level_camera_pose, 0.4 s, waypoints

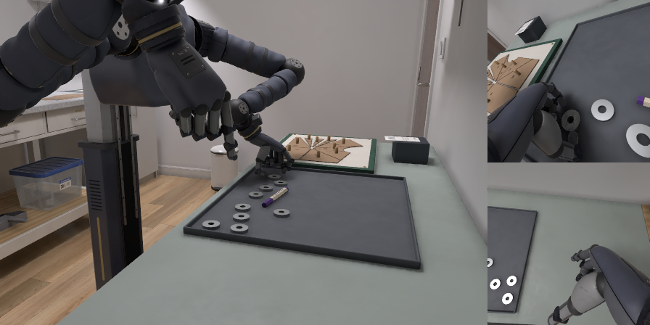R -59 108 580, -8 84 54, 74 41 -53, 72, tips 15 -12 123, 15 106 124, 6 44 75, -10 40 66, -21 39 60. L 93 347 1157, 6 99 -16, -92 0 -39, 31, tips 16 -15 108, 16 -79 108, 7 -43 74, -10 -40 66, -21 -39 59. Base. Camera 363, 0 26 97, 100 0 0
R485527395492584554574541447072t500500500i500500500m500500500r500500500l500500500 L523587539506599484408500461031t500500500i500500500m500500500r500500500l500500500 B500500500

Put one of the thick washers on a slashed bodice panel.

L523591539506599484408500461031l499500500
